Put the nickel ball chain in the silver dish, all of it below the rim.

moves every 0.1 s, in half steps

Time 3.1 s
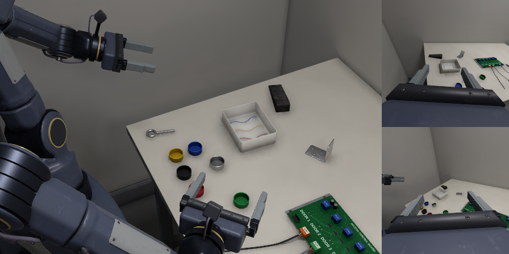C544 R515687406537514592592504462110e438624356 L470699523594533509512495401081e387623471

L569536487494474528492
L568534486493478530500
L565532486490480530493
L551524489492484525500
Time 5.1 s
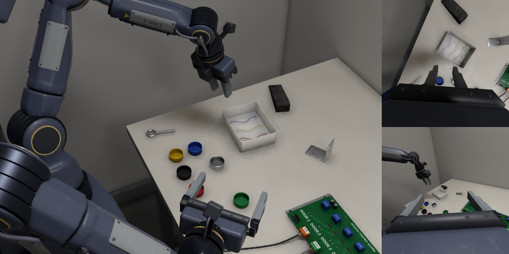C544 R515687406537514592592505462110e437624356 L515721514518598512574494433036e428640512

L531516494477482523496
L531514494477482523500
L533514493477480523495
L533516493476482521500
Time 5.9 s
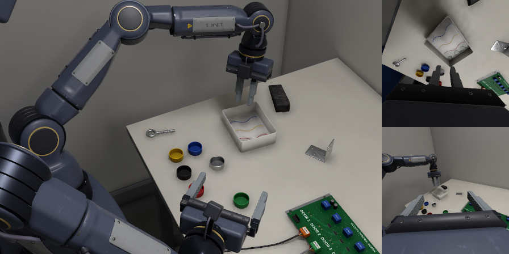C544 R515687406537514592592505462110e437624356 L530730511487596474589500455023e459666514

L531548494489492506500
L525548494496496501500
L516536496
L507520499
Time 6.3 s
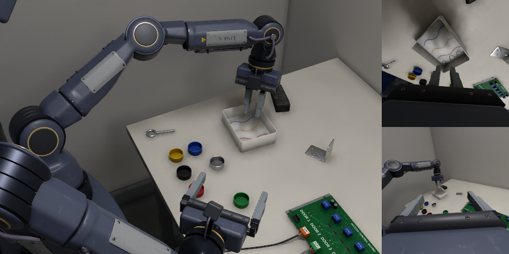C544 R515687406537514592592505462110e437624356 L535739510486594470591500457023e466676513

hold
hold
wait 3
L497498497
hold
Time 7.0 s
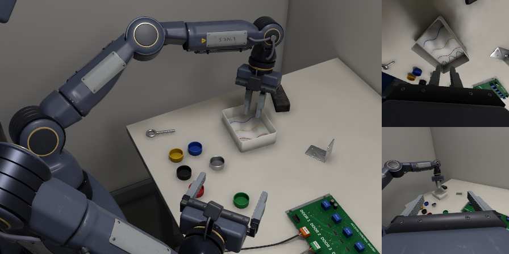C544 R515687406537514592592505462110e437624356 L535739510486595471591500458023e466676513

L497498500
hold
hold
L496506496500500500497e499506507
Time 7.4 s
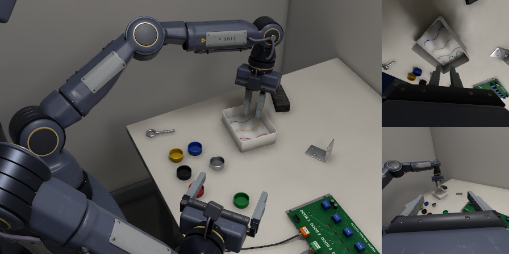C544 R515687406537514592592505462110e437624356 L535739510486595471591500458023e466676513

L493516490501500499491e494506514
L490530484504500499500
L487540479506500497486
L486544477506500497500
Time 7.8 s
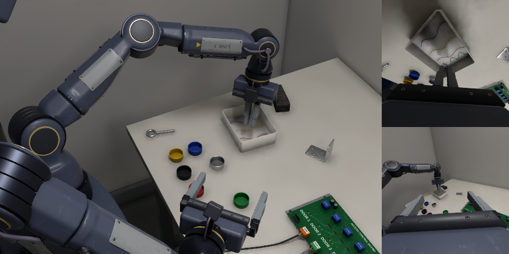C544 R515687406537514592592505462110e437624356 L533747507487596474591500457008e464676516

L486542480504500499500
L489540483501500499500
L491536486
L493530490
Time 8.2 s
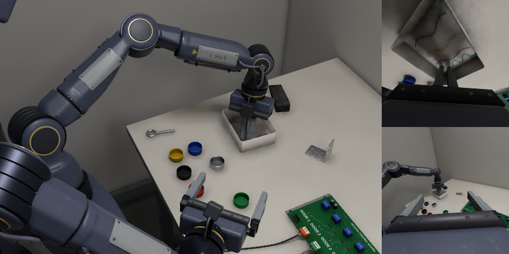C544 R515687406537514592592505462110e437624356 L531756503488596475590500457008e463677517

L496522493
L499516496
L499510499
hold
hold
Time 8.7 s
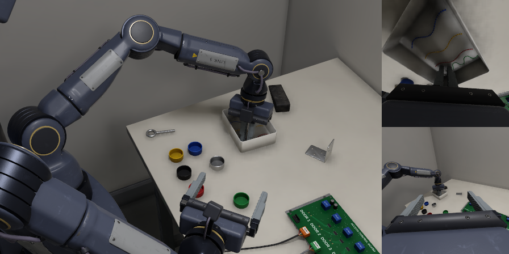C544 R515687406537514592592505462110e437624356 L531759503488596475591500458008e463678518

L497500500504500499500
L499498501506500497500
L501498504511500494500
L504498510517500491500
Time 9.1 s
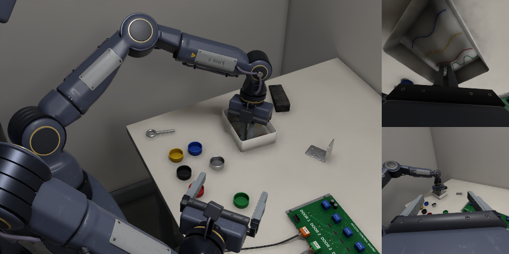C544 R515687406537514592592505462110e437624356 L531759503490597480591500458008e462676517

L503500508523502489500
L501500507527500487500
L500498503523500489500
L500498500516500493511
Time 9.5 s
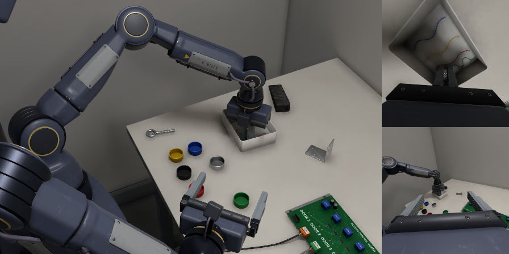C544 R515687406537514592592505462110e437624356 L532759505499600497590500457008e461670515

hold
hold
hold
hold
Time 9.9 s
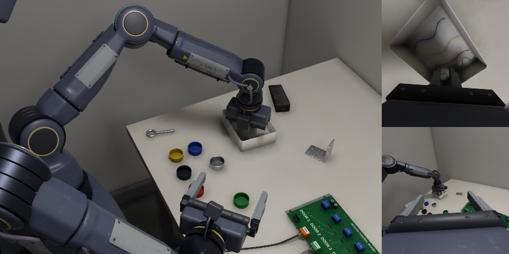C544 R515687406537514592592505462110e437624356 L532759505500600500590500457019e461668514

L497500497
L496500493
L494498492
L494498492
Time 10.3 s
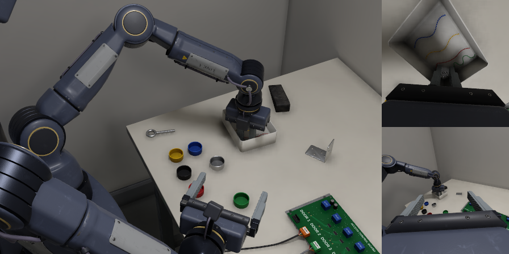C544 R515687406537514592592505462110e437624356 L531759504500600500590500457019e461668514

hold
hold
L499498499
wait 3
L497500497501500499481
hold
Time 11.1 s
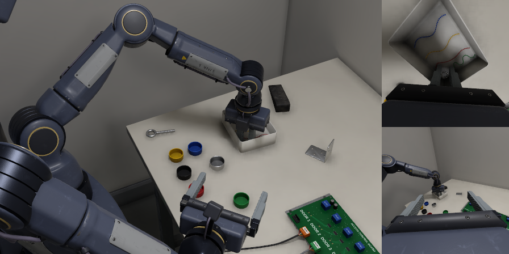C544 R515687406537514592592505462110e437624356 L531759503500600500590500457019e460668514

L499498499500500500500
hold
hold
hold
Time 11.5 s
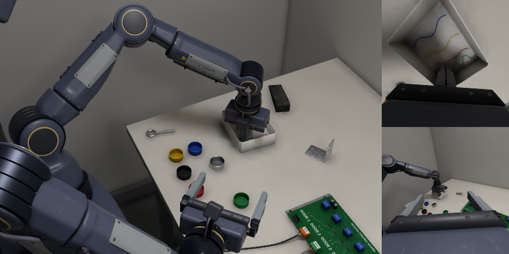C544 R515687406537514592592505462110e437624356 L531759503500600500590500457001e461668514

hold
L499488501
L499474501
L500454503
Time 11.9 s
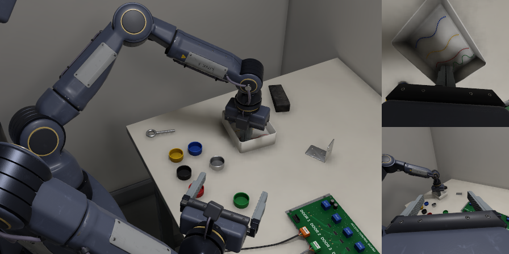C544 R515687406537514592592505462110e437624356 L531758503500600500590500457000e460666514

L499442504501502499500
L499446501503512497500
L496458499506522494500
L494466497508528491500
